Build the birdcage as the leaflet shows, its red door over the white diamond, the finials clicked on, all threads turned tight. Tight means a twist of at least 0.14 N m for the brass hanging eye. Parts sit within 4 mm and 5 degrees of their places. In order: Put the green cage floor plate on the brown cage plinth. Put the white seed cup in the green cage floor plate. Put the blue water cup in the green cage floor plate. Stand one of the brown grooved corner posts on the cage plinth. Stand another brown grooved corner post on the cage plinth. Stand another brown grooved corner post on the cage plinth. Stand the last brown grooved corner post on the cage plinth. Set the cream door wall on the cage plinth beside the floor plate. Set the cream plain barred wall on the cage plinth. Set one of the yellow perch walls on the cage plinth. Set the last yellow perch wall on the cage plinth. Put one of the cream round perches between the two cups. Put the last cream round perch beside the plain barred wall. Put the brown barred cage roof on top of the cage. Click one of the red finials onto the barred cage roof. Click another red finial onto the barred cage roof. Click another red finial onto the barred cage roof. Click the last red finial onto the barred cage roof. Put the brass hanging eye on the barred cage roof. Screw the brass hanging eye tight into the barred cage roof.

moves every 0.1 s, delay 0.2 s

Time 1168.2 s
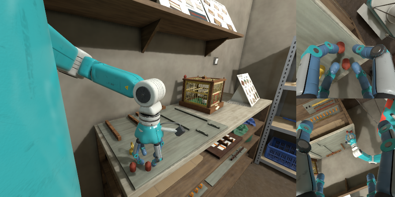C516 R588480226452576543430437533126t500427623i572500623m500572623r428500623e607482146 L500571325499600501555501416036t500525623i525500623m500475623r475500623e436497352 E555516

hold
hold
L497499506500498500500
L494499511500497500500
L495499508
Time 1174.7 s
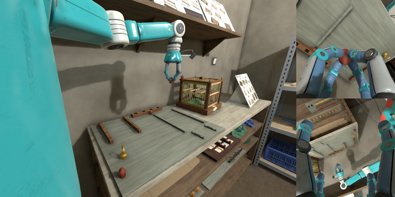C516 R588480226452576543430437533126t500427623i572500623m500572623r428500623e607482146 L529517395500600500557499418015t500512622i514500622m500484622r485500622e471474354 E555516

Li475498484r525498484 B560500498
Li475498484r525498484 B564500498
Li475497484r525497484 B567500499
Li475497484r525497484 B569500500
Li475497484r525497484 B568500500
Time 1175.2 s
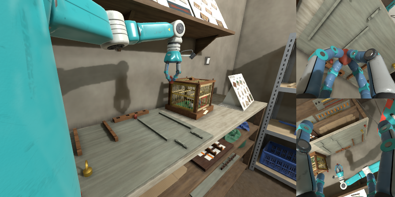C516 R588480226452577543430437533126t500427623i572500623m500572623r428500623e607482146 L529517395500600500557499418015t500512622i514500622m500484622r485500622e470474354 E555516

Li475497484r525497484 B566500499
L499498499i475497484r525497484 B563500499
Li475497484r525497484 B559500500
Lt500486492i475497484r525497484 B553500500
Li475497484m500526482r525497483 B547500500
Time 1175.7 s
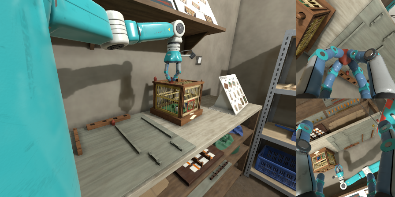C516 R588480226452576543430437533126t500427623i572500623m500572623r428500623e607482145 L529517395500600500557499418015t500512622i514500622m500484622r485500622e470474354 E555516

Li475497484r525497483 B539500500
Li475497484m500526483r525497484 B530500500
Lt500485491i475497484r525497483 B520500500
Li475497484r525497483 B510500500
Li475497484r525497483
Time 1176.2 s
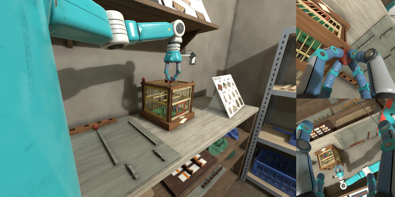C516 R588480226452576543430437533126t500427623i572500623m500572623r428500623e607482145 L529517395500600499557499418015t500512622i514500622m500484622r485500622e470474354 E555516

Li475497484r525497483
Li475497484r525497483
Li475497484r525497483
Li475497484r525497483
Li475497484r525497483
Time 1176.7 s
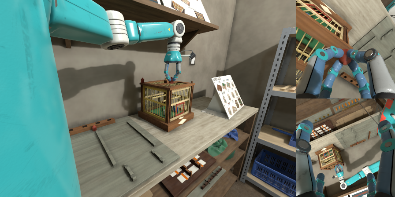C516 R588480226452576543430437533126t500427623i572500623m500572623r428500623e607482146 L529517395500600500557499418015t500512622i514500622m500484622r485500622e470474354 E555516

Li475497484r525497483
Li475497484r525497483
Li475497484r525497484
Li475497484r525497483
L497499500i475496484r525497483
